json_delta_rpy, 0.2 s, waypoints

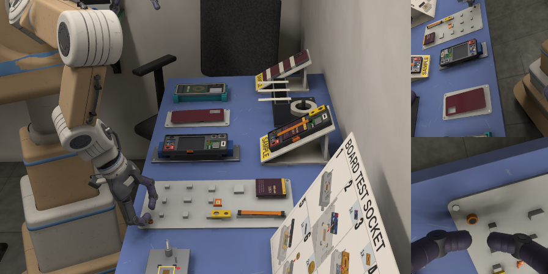R 163 -485 27, 41 -3 -91, 58 78 23, 13, tips 0 -15 130, 0 15 131. L 297 65 301, -10 -74 -67, -83 43 -35, 126, tips 0 75 146, 0 -74 147. Base. Camera -22 -1456 800, 27 81 -51, 93 -35 -6

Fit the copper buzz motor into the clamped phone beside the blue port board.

{"right": {"position": {"x": -1.3, "y": -1.1, "z": -4.8}, "rotation": {"roll": -7.8, "pitch": 3.8, "yaw": 12.8}, "grip": 0.11, "thumb": {"thumb_x": 0.0, "thumb_y": -0.6, "thumb_z": -1.6}, "index": {"index_x": 0.0, "index_y": -0.2, "index_z": -0.1}}, "left": {"position": {"x": -0.4, "y": -0.1, "z": 0.2}, "rotation": {"roll": -0.1, "pitch": -0.1, "yaw": 0.0}}, "base": {"forward": -0.2, "left": -0.5, "turn_left": 0.1}}
